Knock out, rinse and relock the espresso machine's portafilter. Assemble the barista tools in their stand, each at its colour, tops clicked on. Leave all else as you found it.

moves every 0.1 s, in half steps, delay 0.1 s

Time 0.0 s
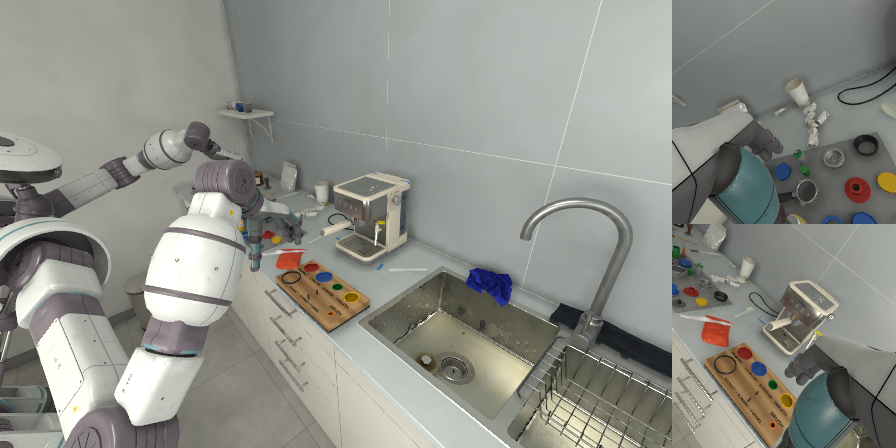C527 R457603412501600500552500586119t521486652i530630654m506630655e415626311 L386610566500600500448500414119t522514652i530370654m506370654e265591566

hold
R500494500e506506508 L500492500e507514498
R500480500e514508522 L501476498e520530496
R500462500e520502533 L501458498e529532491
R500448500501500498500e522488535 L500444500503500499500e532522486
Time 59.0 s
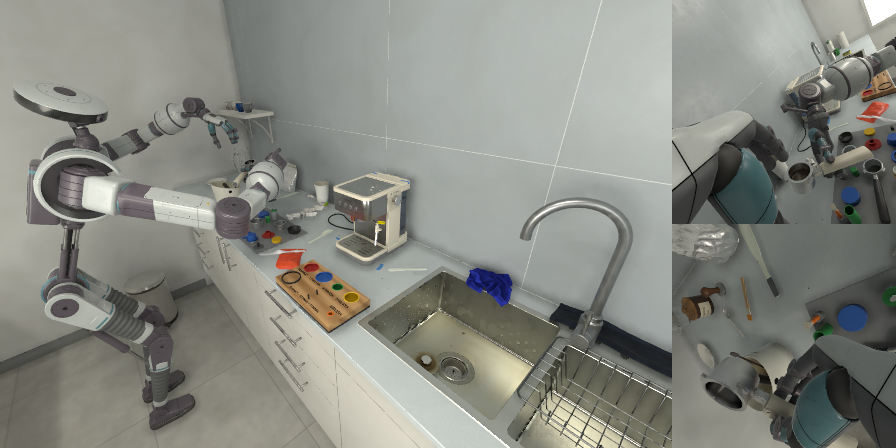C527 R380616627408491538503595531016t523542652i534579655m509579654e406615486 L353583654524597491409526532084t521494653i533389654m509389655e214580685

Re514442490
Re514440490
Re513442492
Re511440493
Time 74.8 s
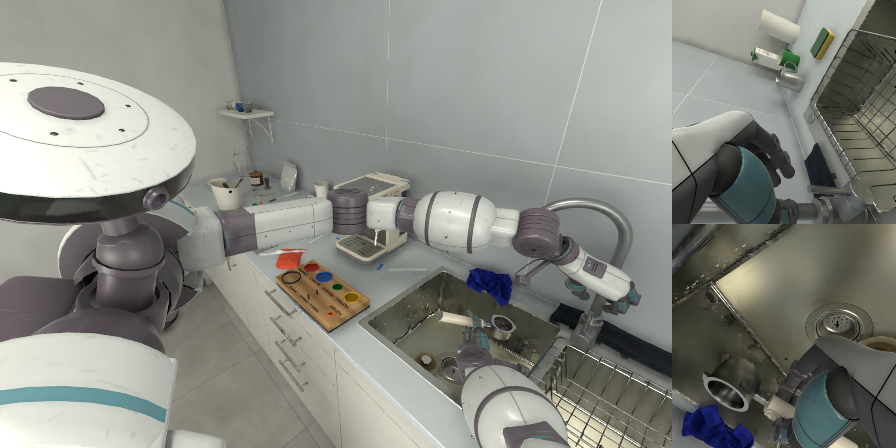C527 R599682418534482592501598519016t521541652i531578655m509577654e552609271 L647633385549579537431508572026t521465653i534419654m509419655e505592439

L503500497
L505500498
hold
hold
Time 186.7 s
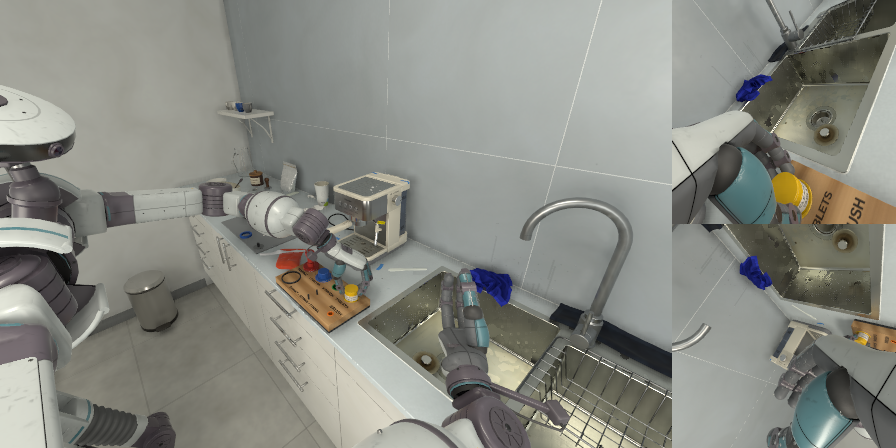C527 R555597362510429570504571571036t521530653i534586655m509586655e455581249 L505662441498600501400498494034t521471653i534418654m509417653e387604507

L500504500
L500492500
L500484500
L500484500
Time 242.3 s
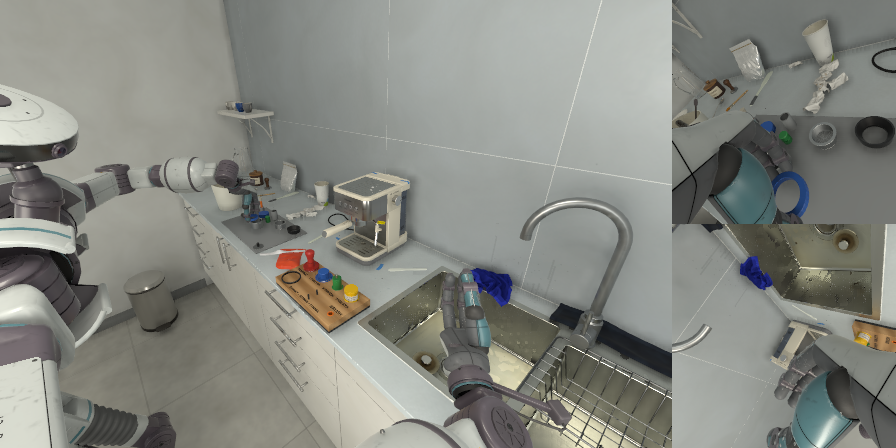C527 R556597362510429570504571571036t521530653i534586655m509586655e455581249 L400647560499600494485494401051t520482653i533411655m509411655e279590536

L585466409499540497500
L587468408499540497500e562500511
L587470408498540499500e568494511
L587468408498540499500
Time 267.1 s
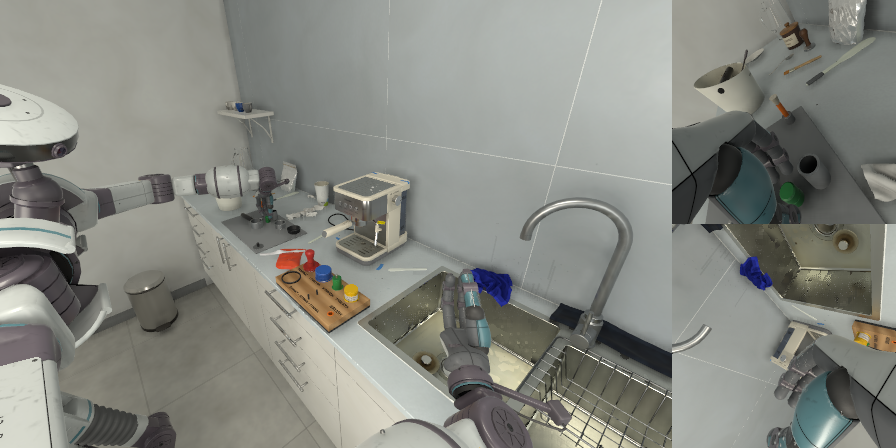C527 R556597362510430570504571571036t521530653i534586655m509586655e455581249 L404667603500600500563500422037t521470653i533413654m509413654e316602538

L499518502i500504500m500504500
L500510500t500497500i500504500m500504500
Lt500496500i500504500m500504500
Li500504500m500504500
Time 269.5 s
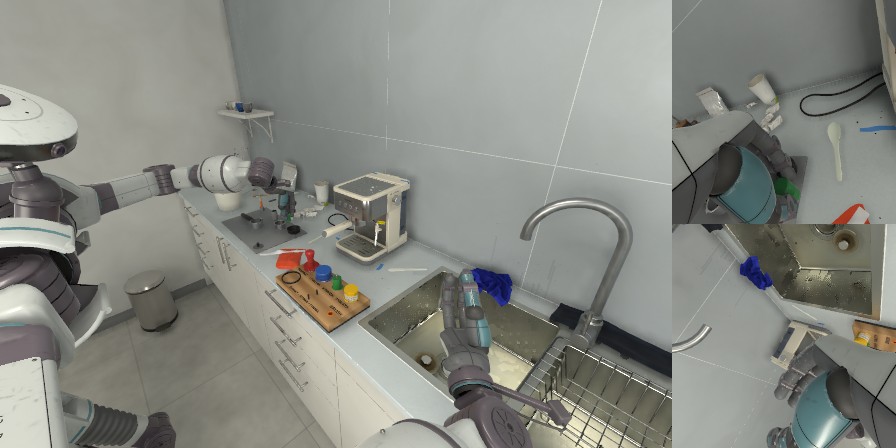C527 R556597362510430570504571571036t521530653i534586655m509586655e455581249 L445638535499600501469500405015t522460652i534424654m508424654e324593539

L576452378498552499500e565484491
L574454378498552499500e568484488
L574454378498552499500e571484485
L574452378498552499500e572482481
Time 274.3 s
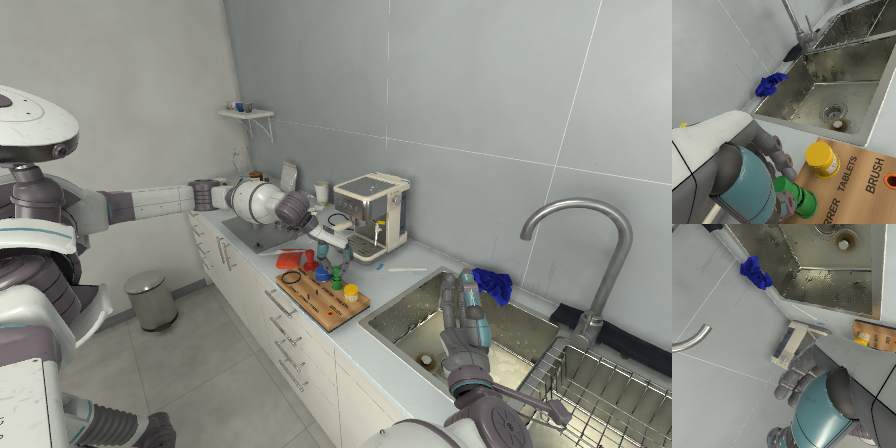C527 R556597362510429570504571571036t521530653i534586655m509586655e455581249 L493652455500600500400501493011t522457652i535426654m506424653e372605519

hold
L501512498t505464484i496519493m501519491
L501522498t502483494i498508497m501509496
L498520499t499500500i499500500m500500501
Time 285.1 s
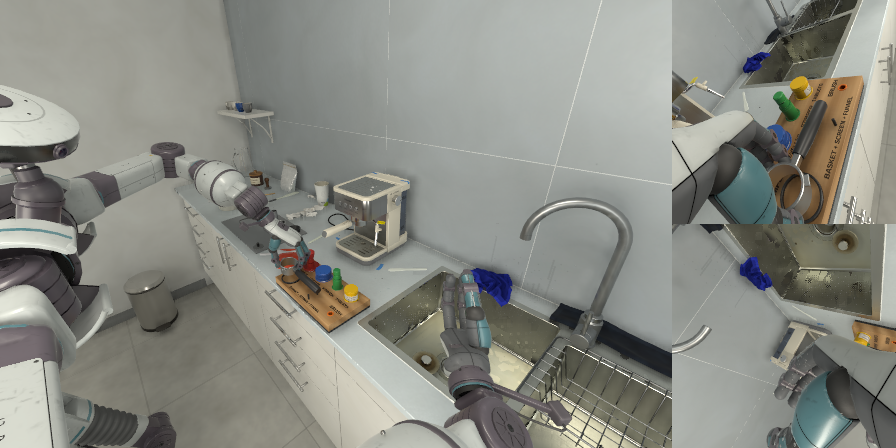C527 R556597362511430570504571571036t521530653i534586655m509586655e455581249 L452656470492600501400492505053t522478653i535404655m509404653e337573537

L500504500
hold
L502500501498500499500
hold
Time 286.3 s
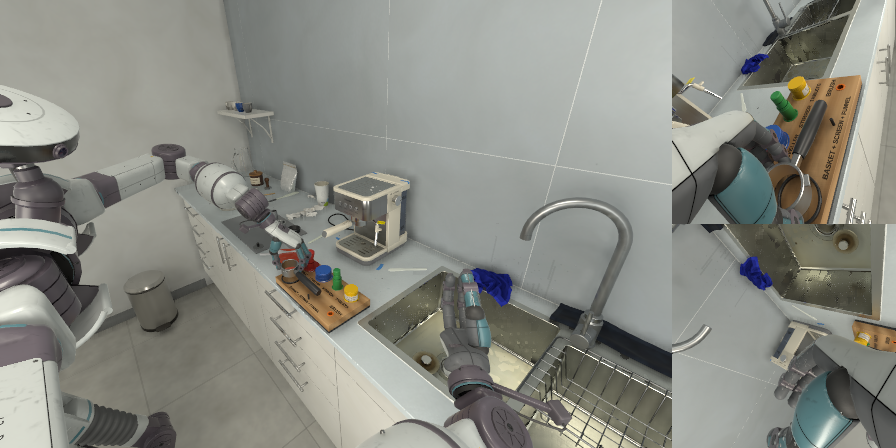C527 R556597362510430570504571571036t521530653i534586655m509586655e455581249 L452657470493600501400493506053t522478653i535404655m509404653e338575537

hold
hold
hold
hold
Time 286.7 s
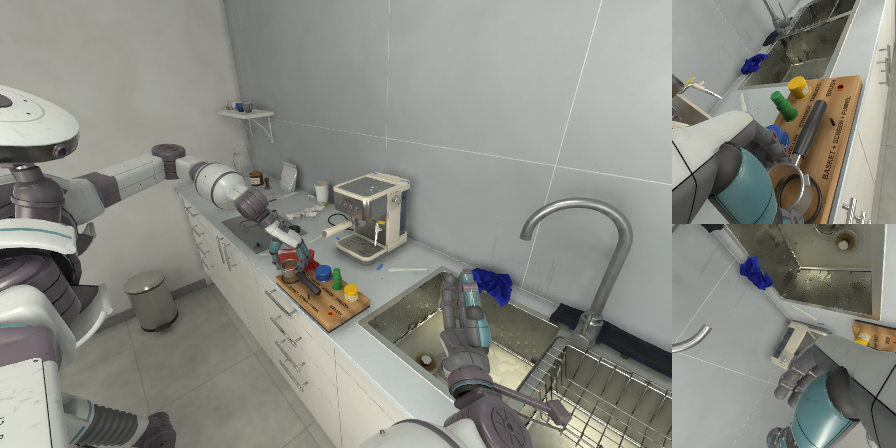C527 R556597362510429570504571571036t521530653i534586655m509586655e454581249 L452657470493600501400493506053t522478653i535404655m509404653e338575537

hold
hold
L499508502494502500500
L499516504490504499500
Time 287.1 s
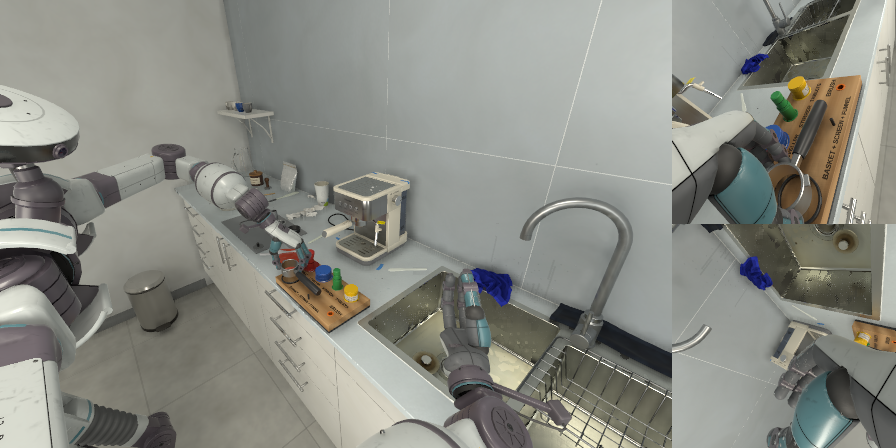C527 R556597362510429570504571571036t521530653i534586655m509586655e455581249 L452657470493600501400493506053t522478653i535404655m509404653e338575537

L498522506488506498500
L501520504488506498500
L501518503
L499514502
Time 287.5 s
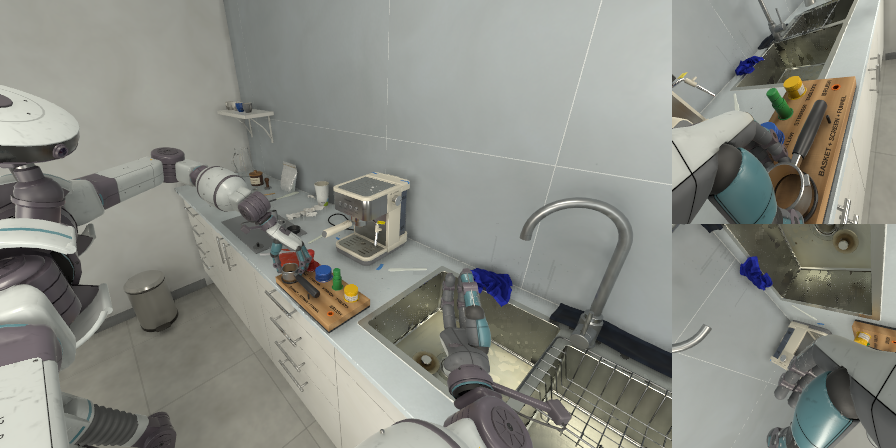C527 R556597362510430570504571571036t521530653i534586655m509586655e454581249 L452661471493600493401494510053t522478653i535404655m509404653e335578538

L500512500498500499500
L500512500
L500508500
hold
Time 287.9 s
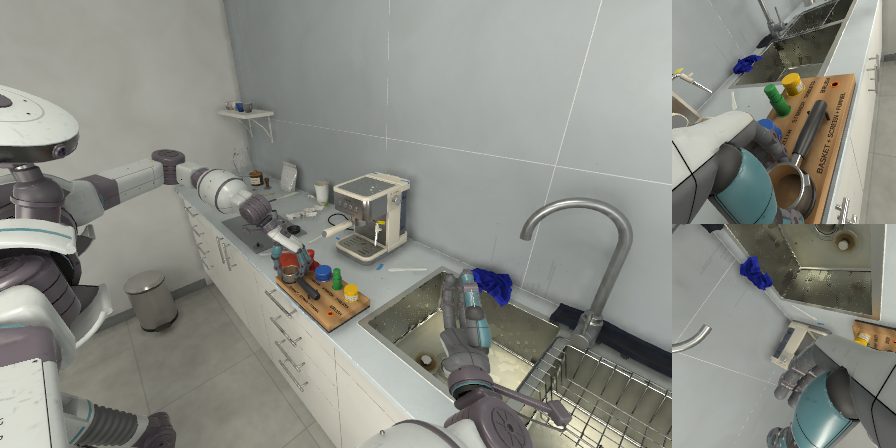C527 R556597362510429570504571571036t521530653i534586655m509586655e454581249 L452664471493599493401494511053t522478653i535405655m509404653e335580538

hold
hold
L498504499t503473494i497519496m499510498
Lt501489499i499507499m500504500
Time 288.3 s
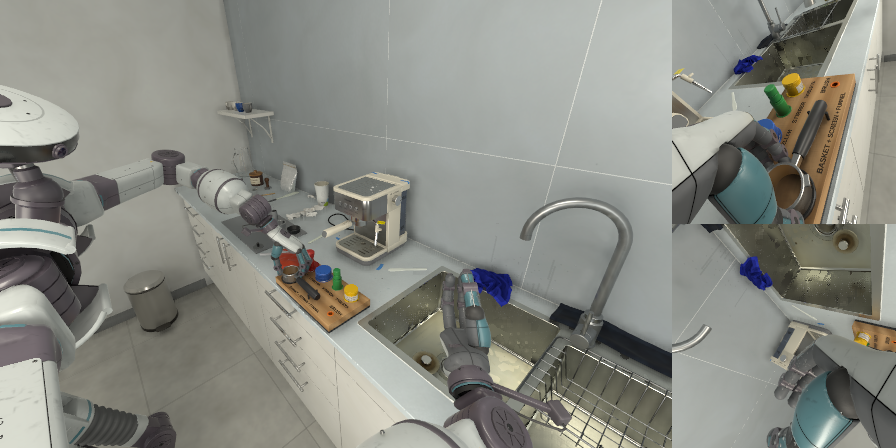C527 R556597362510429570504571571036t521530653i534586655m509586655e455581249 L452664471493600493401494511053t522478653i535404655m509404653e335581538

Lt500501500i501500500m501500500
Li501499500m500499500
Li500499500
Lt500499500i499499500m500498500
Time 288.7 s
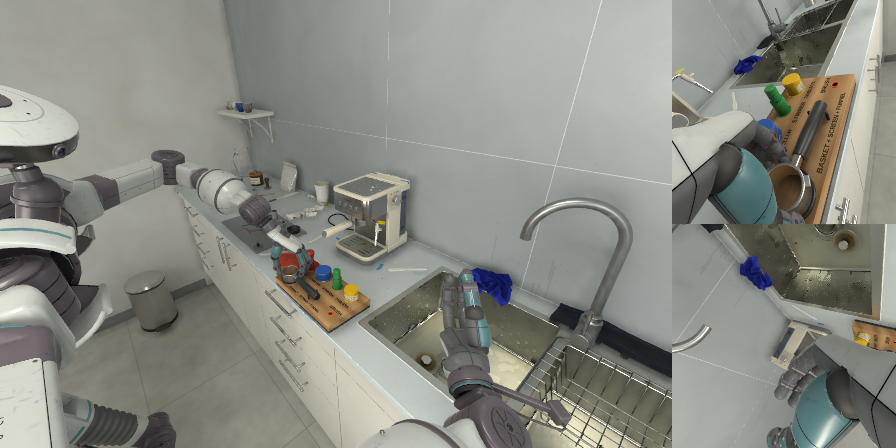C527 R556597362510430570504571571036t521530653i534586655m509586655e455581249 L452664471494600493401494510057t522481653i535403655m509404653e335581538

Lt500501500i500497500m500497501
Lt500507500i500493500m500492501
Lt500511500i499491500m500487502
Lt500508500i499495500m500491501
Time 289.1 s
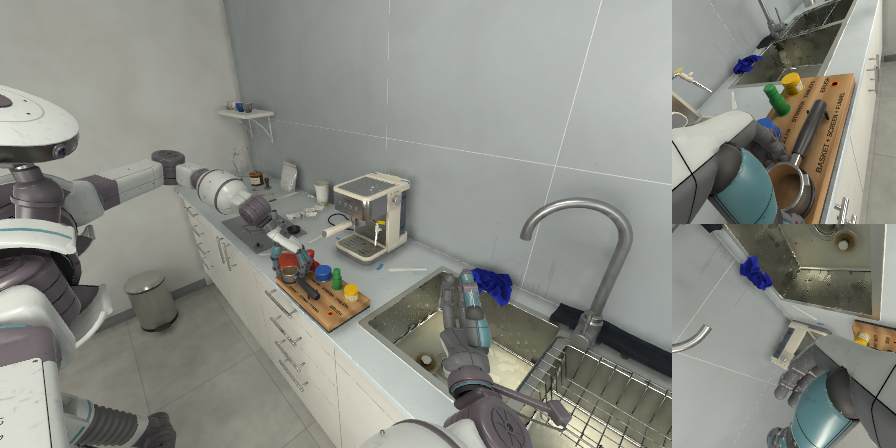C527 R556597362510430570504571571036t521530653i534586655m509586655e455581249 L452664471493599492401494510066t522484653i535398655m509398654e335581538

Lt500503500m500497500
Lm500502500
L500498500m500503500
L500490500m500503500e503486499
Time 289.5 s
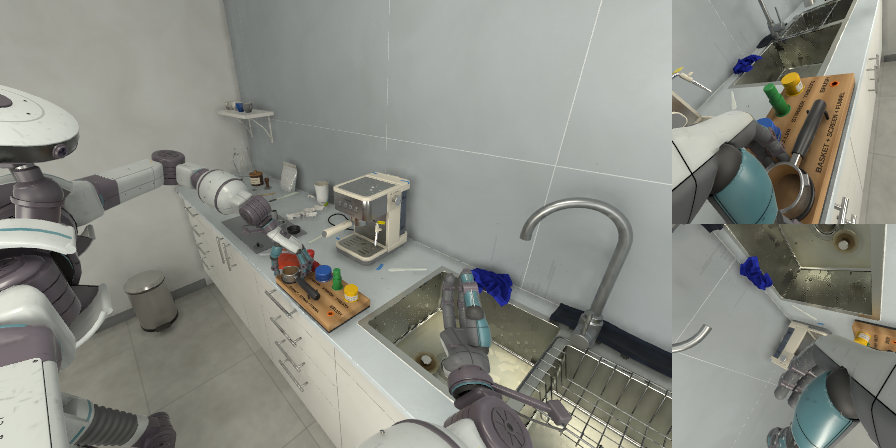C527 R556597362510429570504571571036t521530653i534586655m509586655e454581249 L452664471493599492401494510075t522489653i534395655m509393654e335581538

L500478500
L502460501
L500448500
L500458500
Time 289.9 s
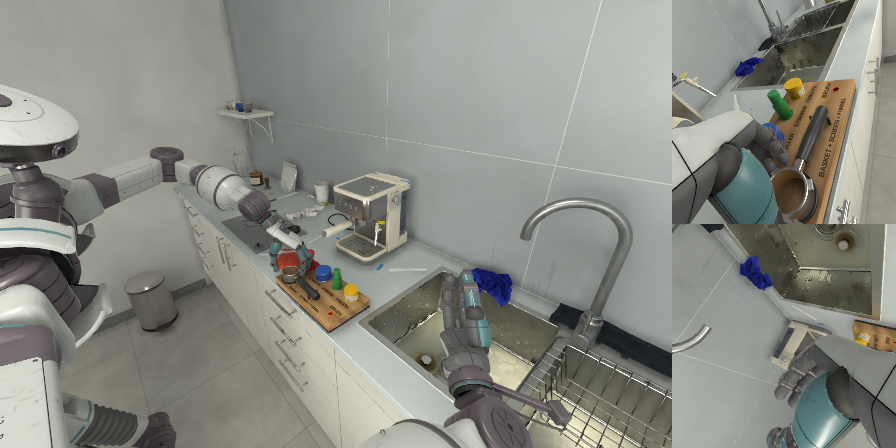C527 R556597362510430570504571571036t521530653i534586655m509586655e455581249 L452659471493599492401494510074t522489653i534395655m509395654e334578538

hold
hold
hold
hold
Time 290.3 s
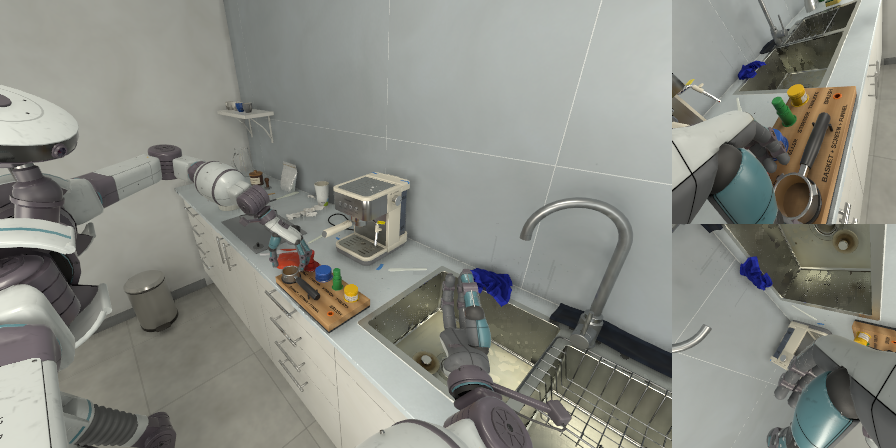C527 R556597362510430570504571571036t521530653i534586655m509586655e455581249 L452655471493599492401494510074t522489653i534395655m509395654e334575538

hold
L495468520502496501500
L488436547502490501500e465462505
L479424584503482499500e438458508
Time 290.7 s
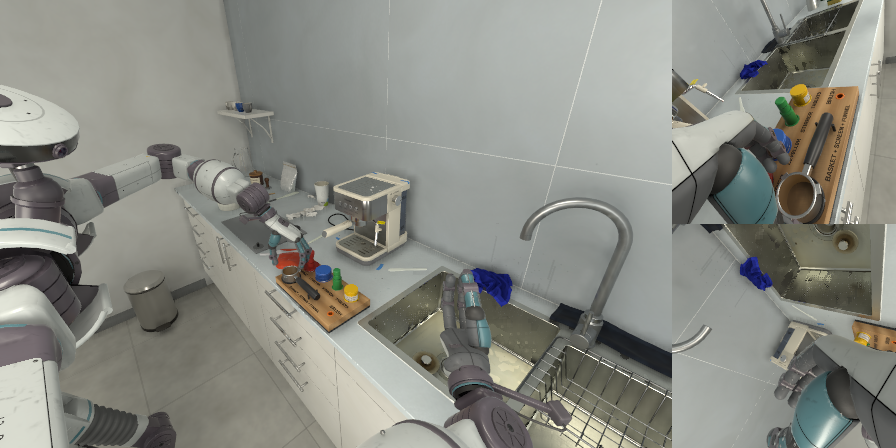C527 R556597362511430570504571571036t521530653i534586655m509586655e455581249 L451651474493600493401494509074t522489653i534395655m509395654e333575538

L468442610503476499500e418470510
L463474631503472499500e414490508
L464498640503470499500e420502506
L463522642504468501500e431514503
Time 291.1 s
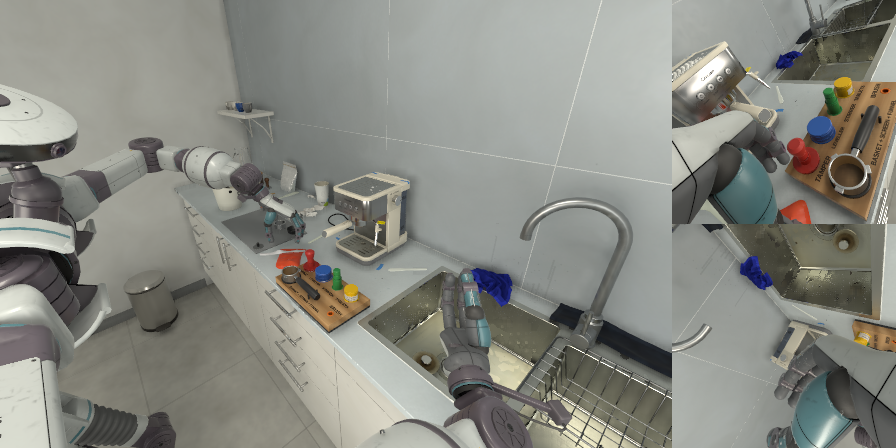C527 R556597362510429570504571571036t521530653i534586655m509586655e455581249 L445641496496600494401495491074t522489653i534395655m509395654e318568540

L466526641504468499500e436516501
L466528641504468499500e443514499
L462534639504468499500e449516499
L462534639504470499500e458516498
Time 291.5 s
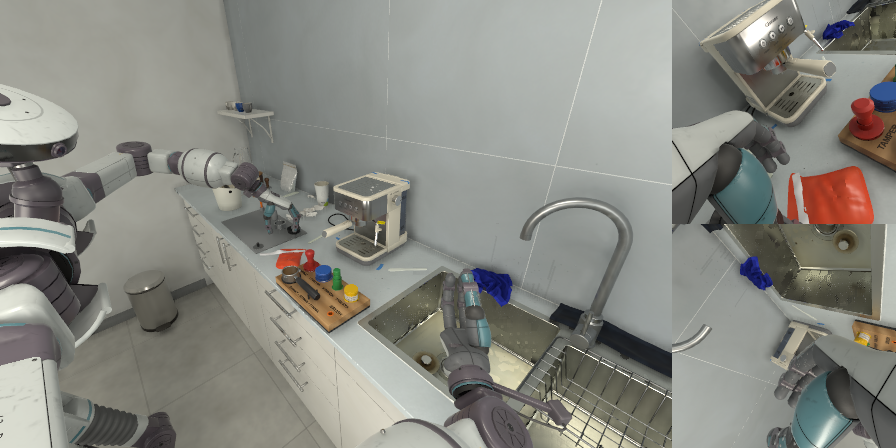C527 R556597362510430570504571571036t521530653i534586655m509586655e455581249 L438647525497600494405495469074t522489653i534395655m509395654e304571540

L464534640504470499500e465516498
L466530641507468498500e469512498
L464534640506468500500e477514498
L464532640504468499500e490512499
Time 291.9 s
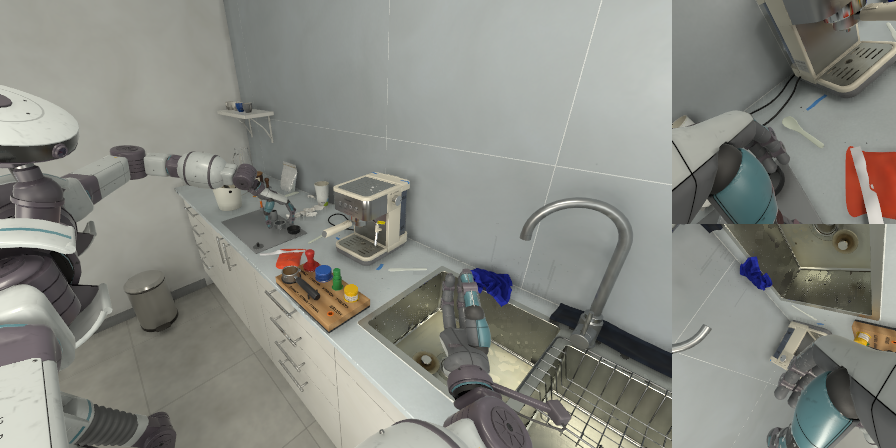C527 R556597362511430570504571570036t521530653i534586655m509586655e454581249 L431654554498600497414497449074t522489653i534395655m509395654e297574540

L465532636504470499500e498512499
L470534623505472498500e502514501
L473536601504478499500e504516501
L484528564504486499500e510512501
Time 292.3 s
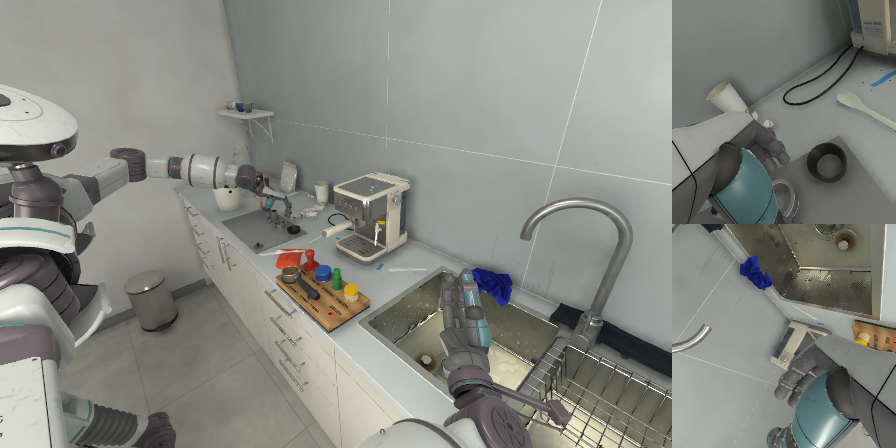C527 R556597362510430570504571570036t521530653i534586655m509586655e455581249 L424660581500600498426498432074t522489653i534395655m509395654e295577540

L496516528504494499500
L502508505
hold
hold
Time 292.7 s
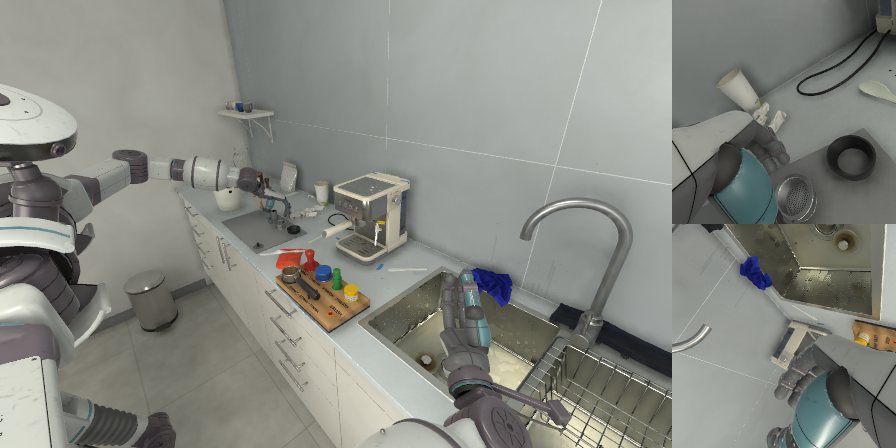C527 R556597362510430570504571571036t521530653i534586655m509586655e455581249 L422664587499600499429499429074t522489653i534395655m509395654e296579540

L500498500
L500502500t500498500m500502500
L500512500500498500500t500495500i500504499m500505500
L500524500i500504500
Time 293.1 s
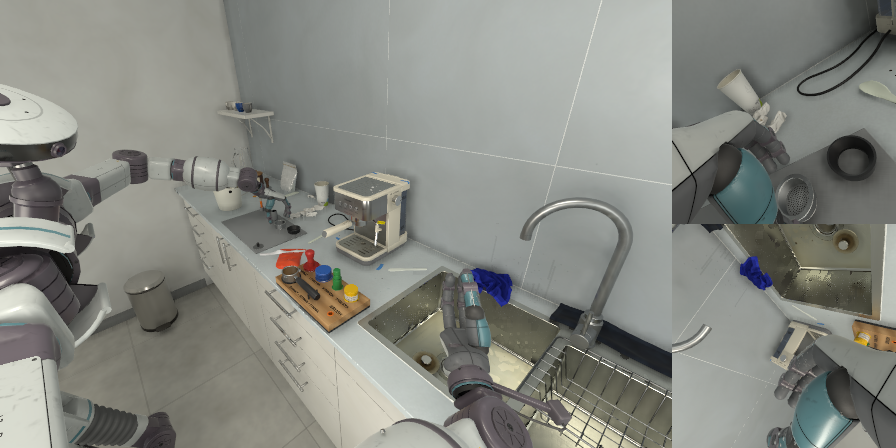C527 R556597362510429570504571571036t521530653i534586655m509586655e455581249 L422664587500600500429500429073t522489653i534395655m509396654e296579540

L500532500t499495500i500504500m500505500
L500530500t499496500i500505500m500505500
L500526500t500496500i500505500m500505500
L499518502t500496500i500505500m500505500
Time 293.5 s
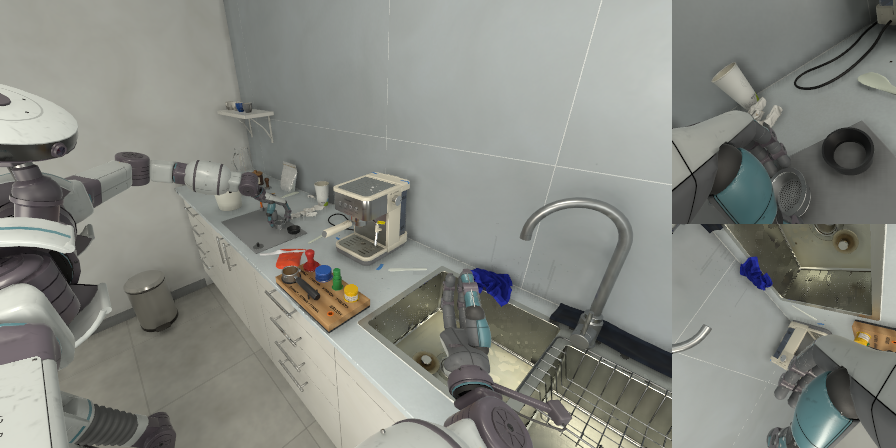C527 R556597362510430570504571571036t521530653i534586655m509586655e455581249 L423670587499600500430499429061t521483653i534401655m509402654e297581540

Lt500496500i500505500m500505500
L500504500t500496500i500505500m500505500
Lt500496500i500505500m500505500
Lt500501500i500505500m501500500
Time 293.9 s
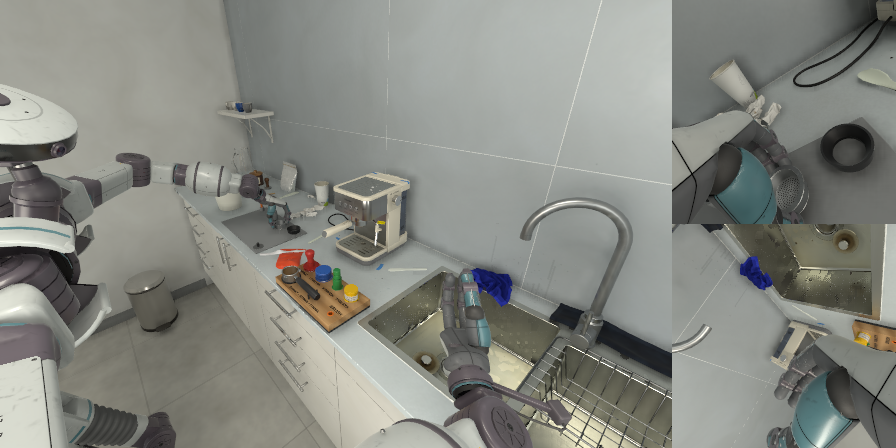C527 R556597362510429570504571571036t521530653i534586655m509586655e455581249 L423672587500600500430500429051t521479653i534407655m509408654e298582540

Lt500499500i500501500m500501500
Lt500494499i500501499m500502499
Lt501489499i499502499m499504499
Li499503499
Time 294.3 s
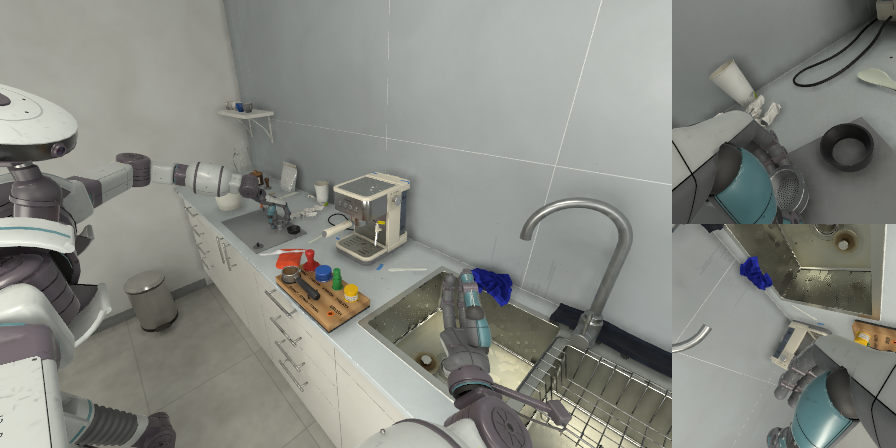C527 R556597362510429570504571571036t521530653i534586655m509586655e455581249 L423672587500600500430500429049t521478653i534408654m509409654e298582540

L501494496t501491499i499505500m500505499
L506472477500506500500t500492499
L513450450500510500500e487476500
L522440412500518500500i500505499m500505499e487472500
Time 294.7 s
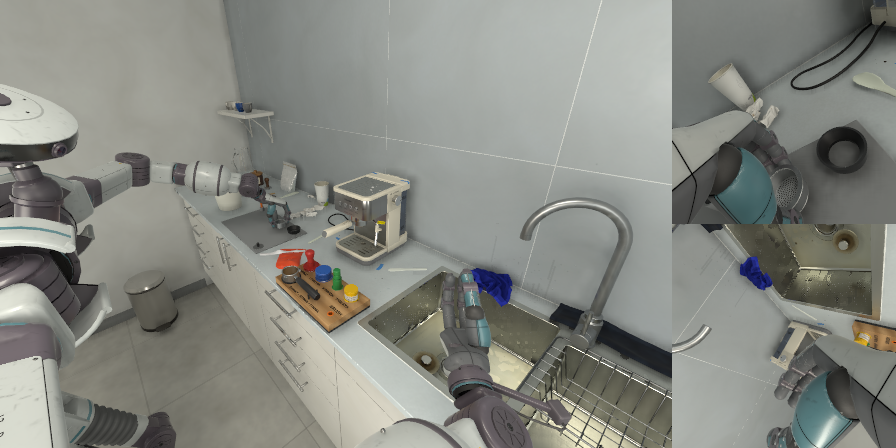C527 R556597362510430570504571571036t521530653i534586655m509586655e455581249 L423668584500600500428500430047t522476653i533409655m509410654e297581540

L531448382500524500500e492478499
L537456363499528502500e500484500
L539462357497528501500e510486501
L539468357497528501500e518486502
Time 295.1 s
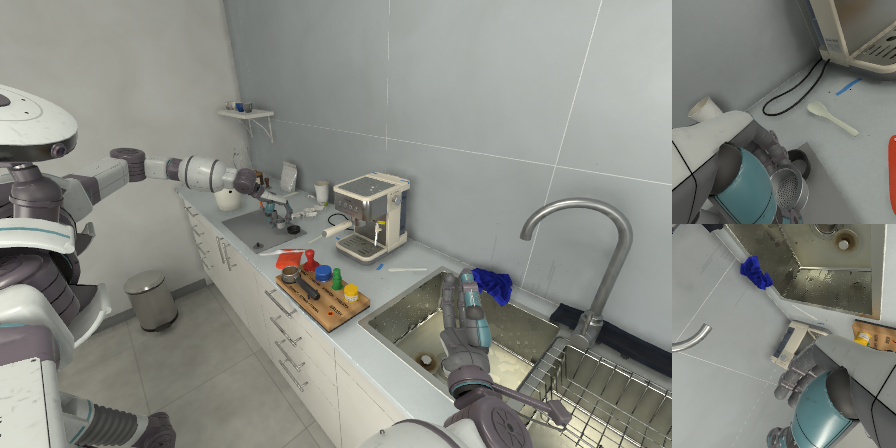C527 R556597362510429570504571571036t521530653i534586655m509586655e455581249 L429658560499600501418500443047t521477653i534409654m509410654e295577540

L539468359497530501500e525486502
L537466358497530501500e535484502
L537468356497528501500e544484503
L539466357497528501500e550484503
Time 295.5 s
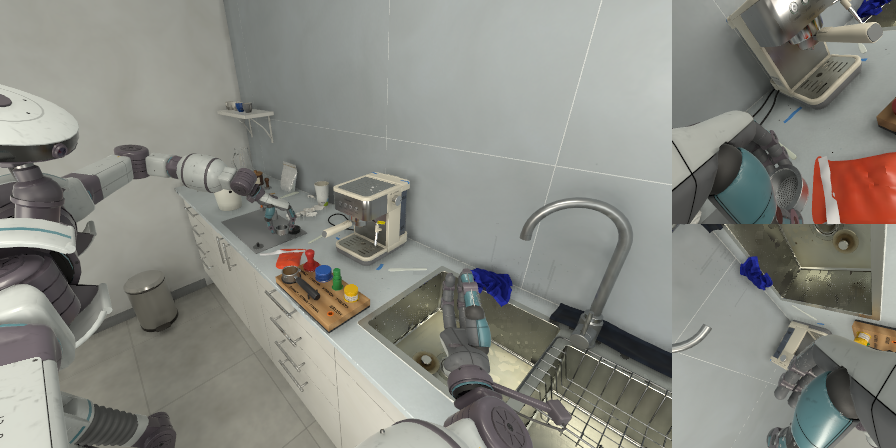C527 R556597362510429570504571571036t521530653i534586655m509586655e455581249 L437652531499600500408499461047t521477653i534409654m509410654e300574540

L539468359497528501500e557484501
L538466361497528501500e564482499
L538472361497528501500e571482497
L536496360497528501500e578494495
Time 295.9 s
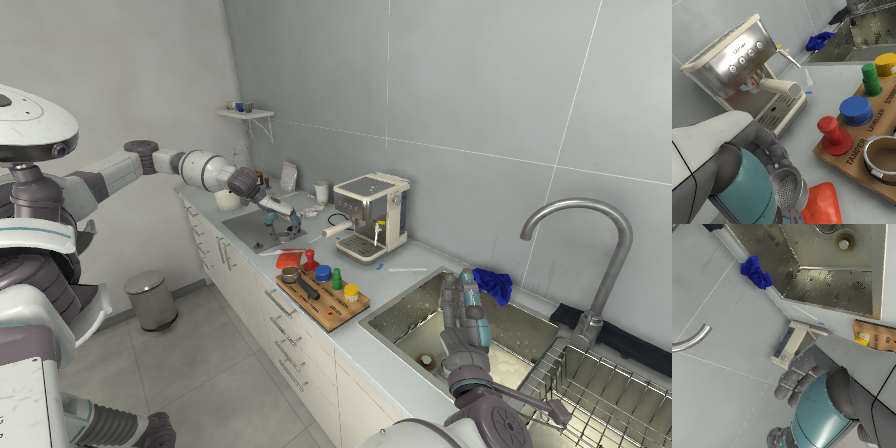C527 R556597362510429570504571571036t521530653i534586655m509586655e455581249 L444645502498600500402498480047t521477653i534409654m509410654e312570540

L537512365496528499500e584504491
L531534382497524501500e579516492
L525544405497520501500e569522490
L516534442498512499500
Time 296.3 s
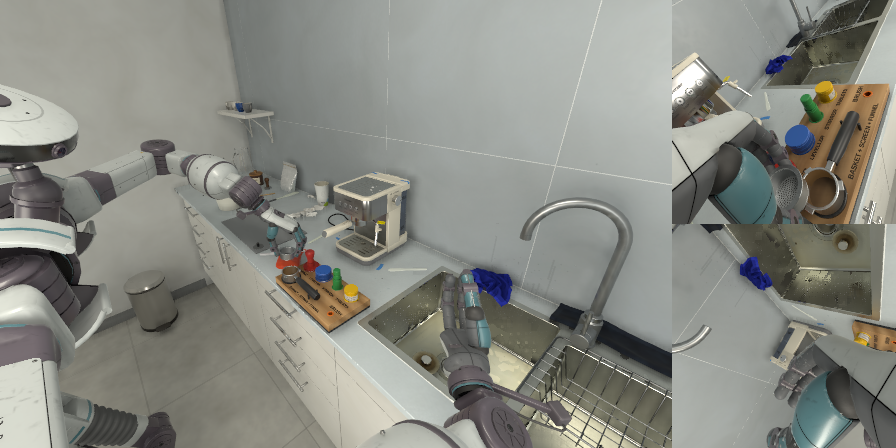C527 R556597362510430570504571571036t521530653i534586655m509586655e455581249 L451648476497600499400497498047t521477653i534409654m509410654e328571539

L507522473499506497500
hold
L498504499
hold
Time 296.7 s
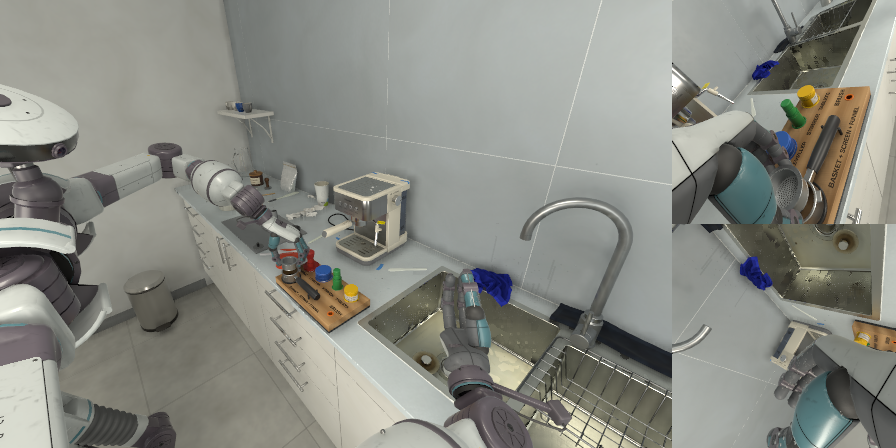C527 R556597362510429570504571571036t521530653i534586655m509586655e455581249 L452652471498600499400498502047t521477653i534409654m509410654e335574538

hold
hold
hold
hold
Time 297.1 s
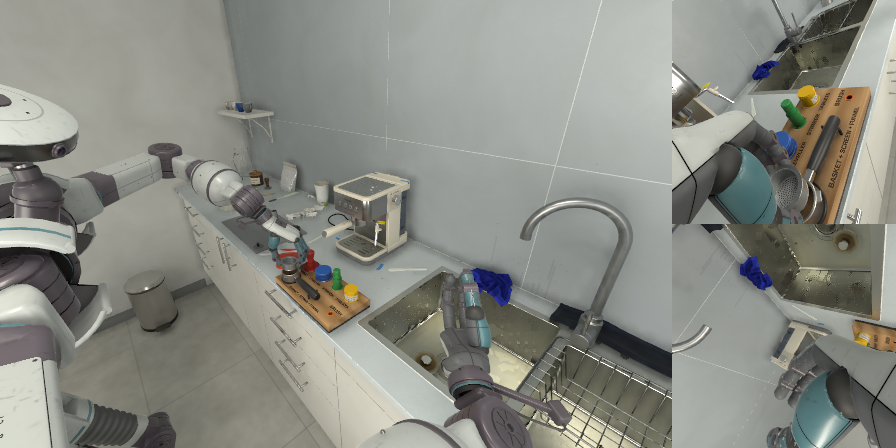C527 R556597362510429570504571571036t521530653i534586655m509586655e455581249 L452653471498600499400498502047t521477653i534409654m509410654e334574538

hold
hold
L500502500
L500508500503500499500
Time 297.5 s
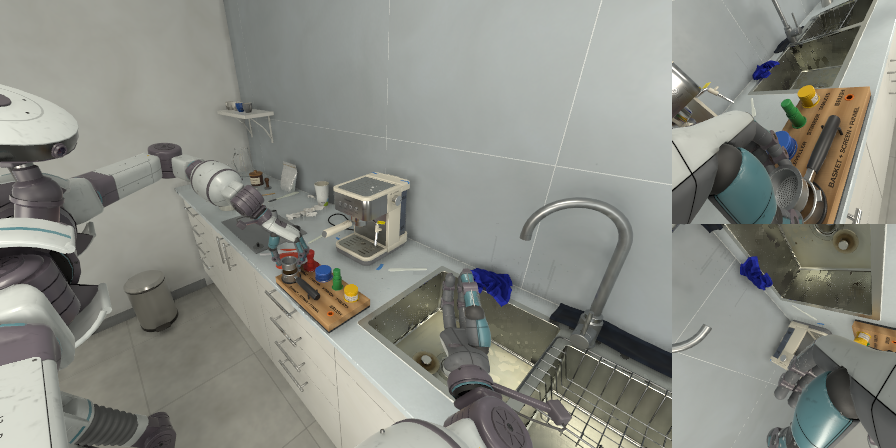C527 R556597362510429570504571571036t521530653i534586655m509586655e455581249 L452653471498600499400498502047t521477653i534409654m509410654e334574538

L498516499508500496500
L499518497508500496500
L499518497506500496500
L501514498
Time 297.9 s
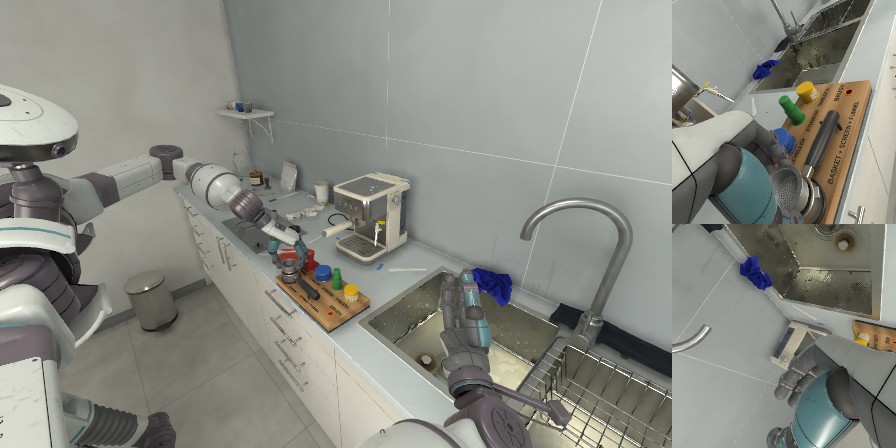C527 R556597362510430570504571571036t521530653i534586655m509586655e455581249 L452656471500600503400500502047t521477653i534409654m509410654e335576538

L500514500
hold
hold
L500504500
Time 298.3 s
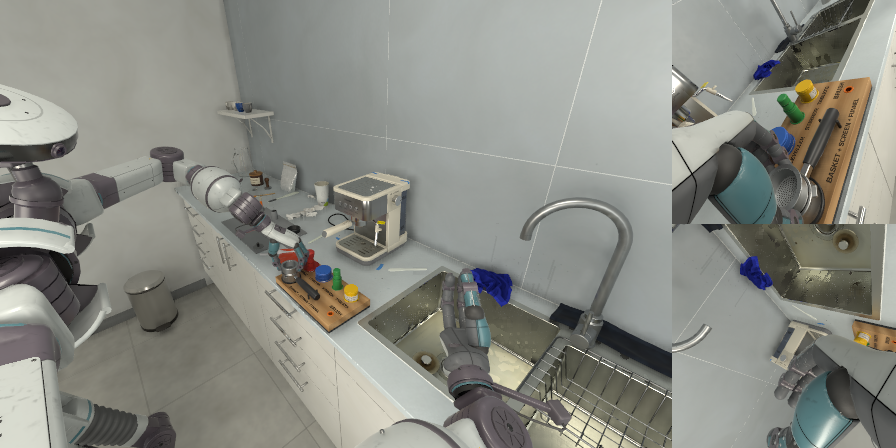C527 R556597362510429570504571571036t521530653i534586655m509586655e455581249 L452657471501600503400501502046t521477653i534410654m509410654e335578538

hold
Lt500492499m500504499
Lt500497500i500501500m500502500
Lt500501500i500499500m500499500
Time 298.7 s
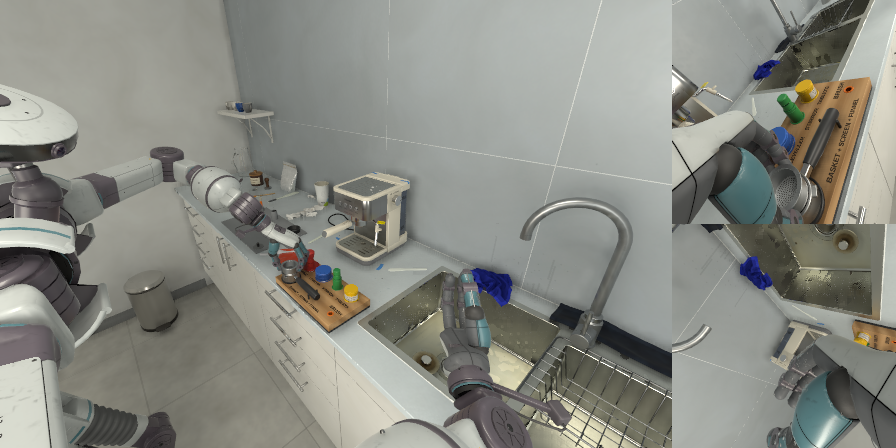C527 R556597362510429570504571571036t521530653i534586655m509586655e455581249 L452657471501600503400501502046t521477653i534410654m509410654e335578538

hold
Lt500501500i500499500m500499500
Lt500501500i500499500m500499500
Lt500502500i500498500m500498500
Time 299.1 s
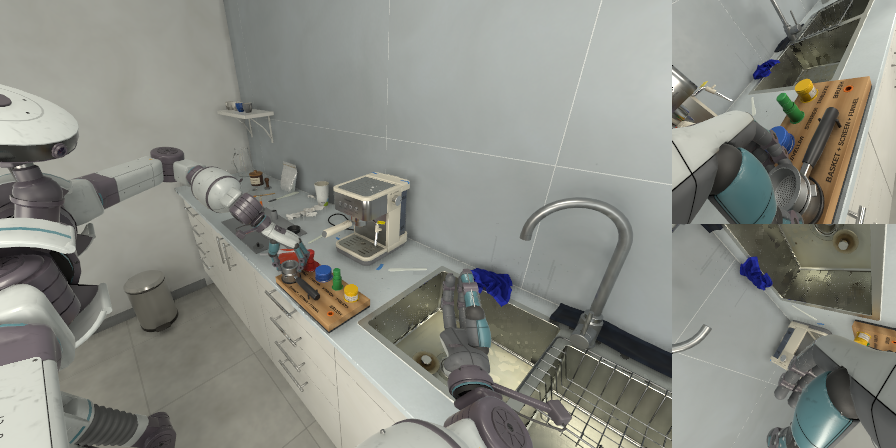C527 R556597362510430570504571571036t521530653i534586655m509586655e455581249 L452658471501600503400501502050t521479653i534408654m509409654e335578538

Lt500505500i500494500m500493500
Lt500508500i500491500m500490500
Lt500506500
Li500495500
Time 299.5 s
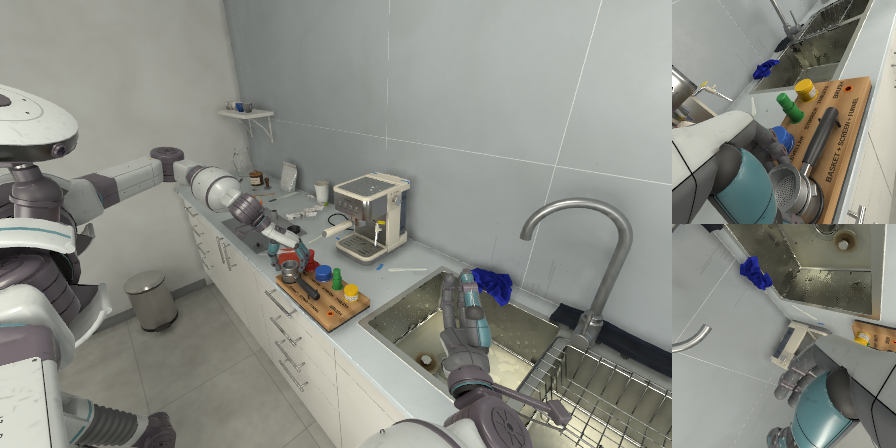C527 R556597362510429570504571571036t521530653i534586655m509586655e455581249 L452658471501600503400501502063t521484653i534401654m509401654e335578538

hold
Lm500499500
L500494500
L500486500
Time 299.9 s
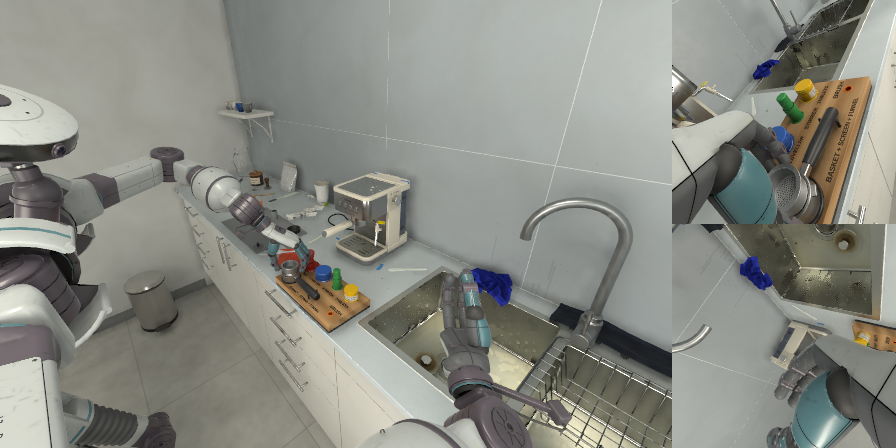C527 R556597362510429570504571571036t521530653i534586655m509586655e455581249 L452658471501600503400501502068t521486653i534398654m509398654e335578538

L500472500497500501500e497476501
L500458500493500502500e494468500
L499462502493500502500
L499478502
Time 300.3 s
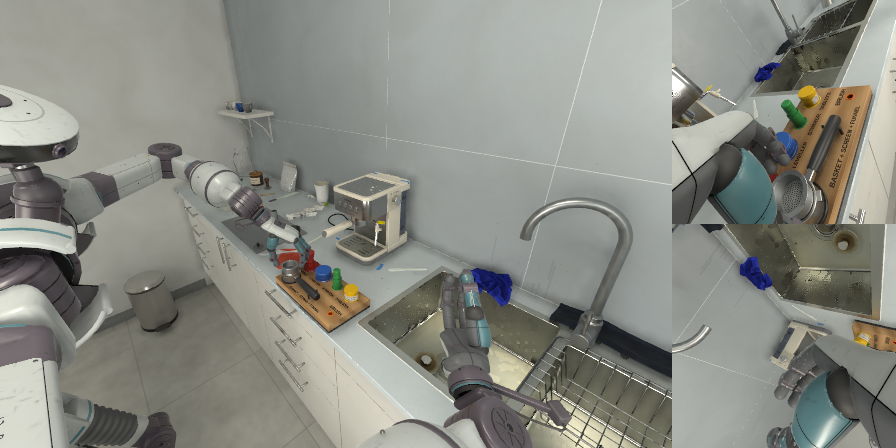C527 R556597362510429570504571571036t521530653i534586655m509586655e455581249 L452651470501600501400501502068t521486653i534398654m509398654e334574538

hold
hold
hold
Lt500496500i500503500m500503500
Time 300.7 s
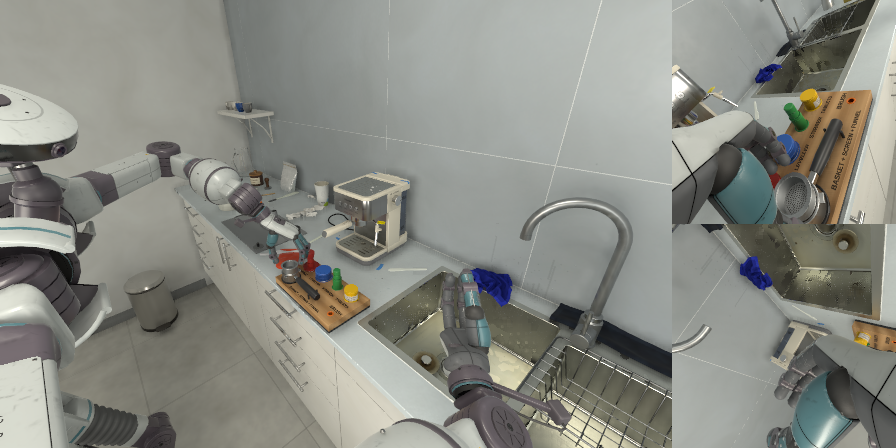C527 R556597362510430570504571571036t521530653i534586655m509586655e455581249 L452650471500600500400500502068t521486653i534398654m509398654e333573538

Lt500493500i500507500m500507500
Lt500490500i500510500m500510500
Lt500489500i500511500m500511500
Lt500490500i500510500m500510500
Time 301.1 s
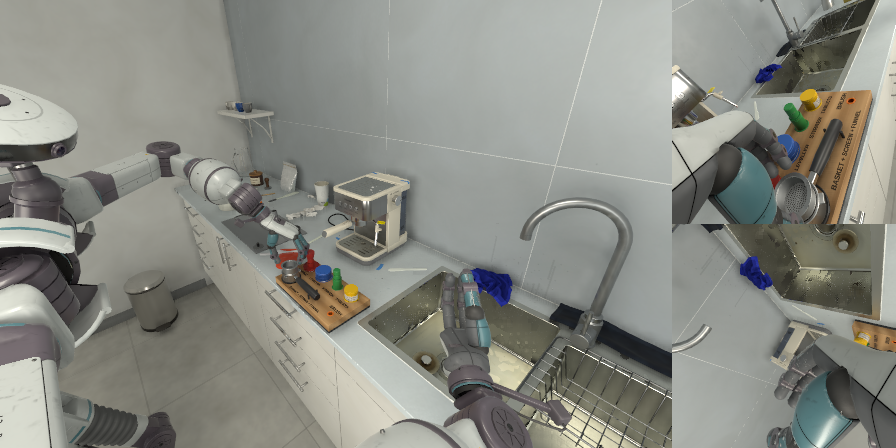C527 R556597362510429570504571571036t521530653i534586655m509586655e455581249 L452650471500600500400500502052t521479653i534406654m509406654e333573538

Lt500497500i500504500m500505500
Lt500498500i500503500m500503500
Lt500502500i500499500m500501500
Lt501492499i499504500m500504499
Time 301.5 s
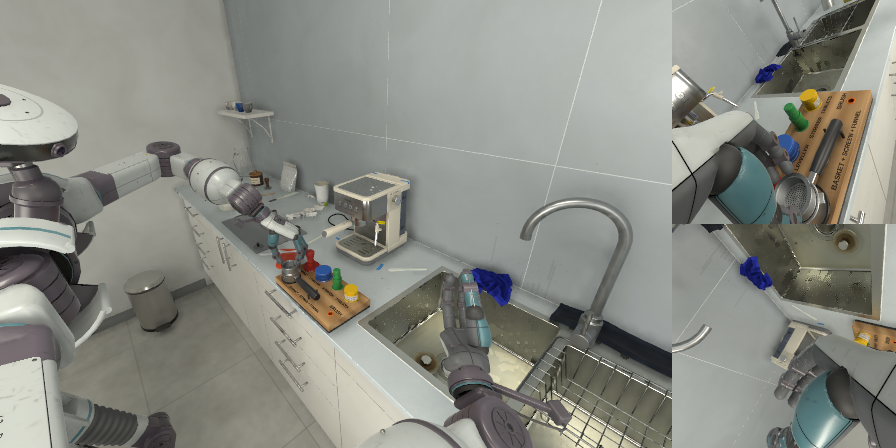C527 R556597362510429570504571571036t521530653i534586655m509586655e455581249 L452650471500600500400500502039t521473653i534413654m509413654e333573538

Lt500499500i500500501m500501500
Lt500497500i500501500m500501500
Lt500501501m500499501
L500504500
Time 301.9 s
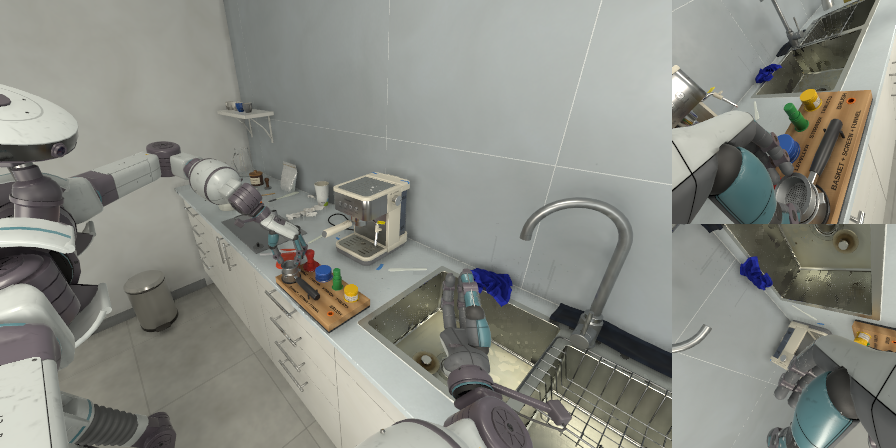C527 R556597362510429570504571571036t521530653i534586655m509586655e455581249 L452650471500600500400500502035t522470653i534414655m509415654e333573538

L500514500m500499500
L500520500
L500524500
L500528500t500499499
